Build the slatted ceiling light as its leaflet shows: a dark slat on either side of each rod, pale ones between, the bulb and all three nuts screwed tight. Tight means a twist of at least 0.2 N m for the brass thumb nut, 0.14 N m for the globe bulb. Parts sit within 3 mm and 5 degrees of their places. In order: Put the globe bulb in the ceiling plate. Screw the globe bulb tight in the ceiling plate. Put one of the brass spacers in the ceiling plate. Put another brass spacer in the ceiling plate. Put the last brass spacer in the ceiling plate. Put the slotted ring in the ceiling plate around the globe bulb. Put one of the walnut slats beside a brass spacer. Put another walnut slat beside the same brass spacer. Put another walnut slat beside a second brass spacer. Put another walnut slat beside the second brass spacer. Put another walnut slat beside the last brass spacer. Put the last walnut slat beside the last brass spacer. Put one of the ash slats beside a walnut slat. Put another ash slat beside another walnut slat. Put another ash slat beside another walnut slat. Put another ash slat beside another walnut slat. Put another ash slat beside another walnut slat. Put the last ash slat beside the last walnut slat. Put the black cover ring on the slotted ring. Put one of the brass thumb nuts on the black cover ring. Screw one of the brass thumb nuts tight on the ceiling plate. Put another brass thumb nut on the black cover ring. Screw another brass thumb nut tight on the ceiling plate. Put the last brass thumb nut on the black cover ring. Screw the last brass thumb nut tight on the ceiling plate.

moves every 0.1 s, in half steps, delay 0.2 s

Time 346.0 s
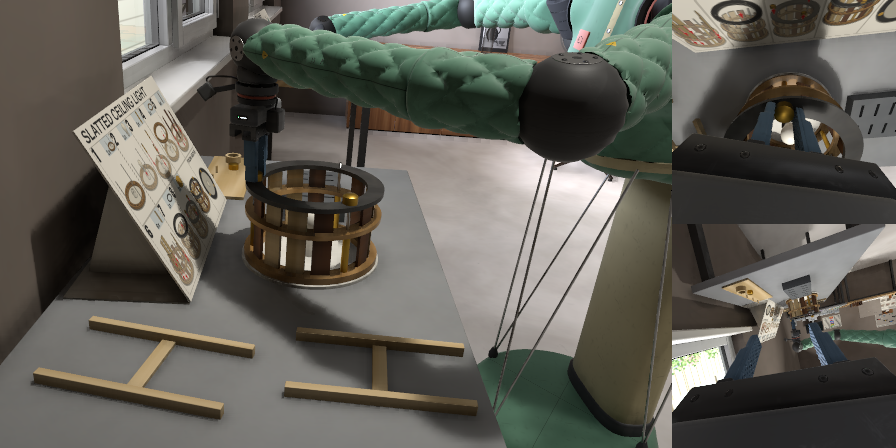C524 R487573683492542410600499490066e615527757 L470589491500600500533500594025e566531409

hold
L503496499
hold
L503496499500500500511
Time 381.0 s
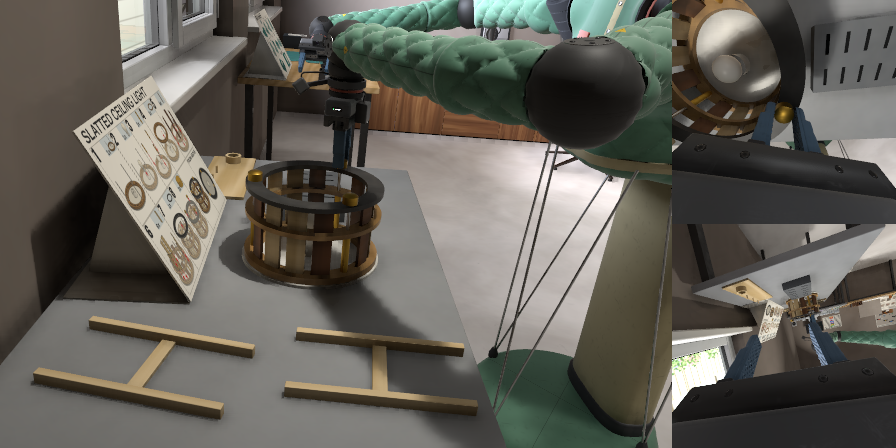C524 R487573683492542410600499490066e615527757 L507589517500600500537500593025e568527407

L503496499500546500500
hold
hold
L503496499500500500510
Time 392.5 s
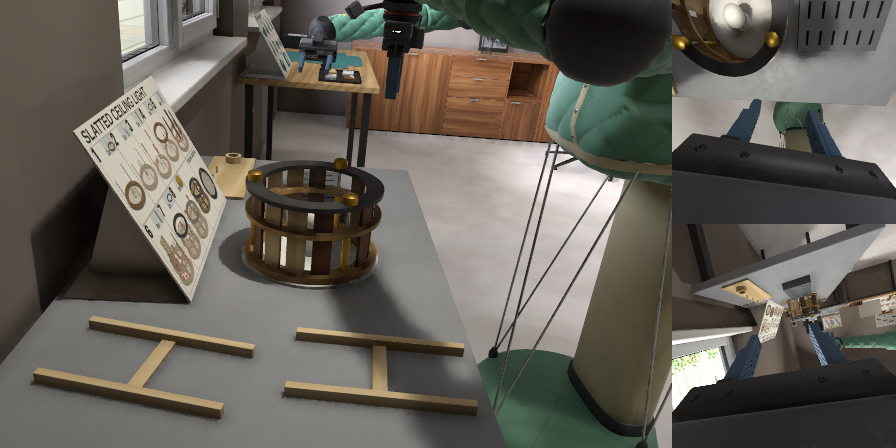C524 R487573683492542410600499490066e615527757 L528555524500600500518500598060e569510405

hold
hold
hold
hold
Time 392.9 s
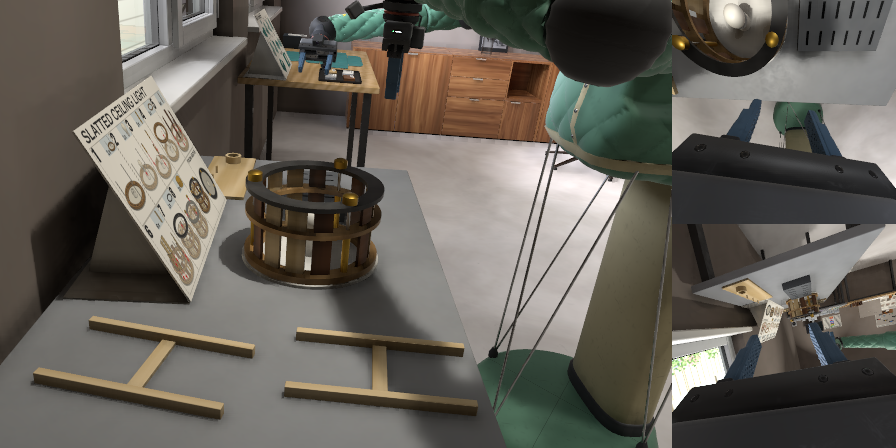C524 R487573683492542410600499490066e615527757 L528555524500600500518500598060e569510405

done
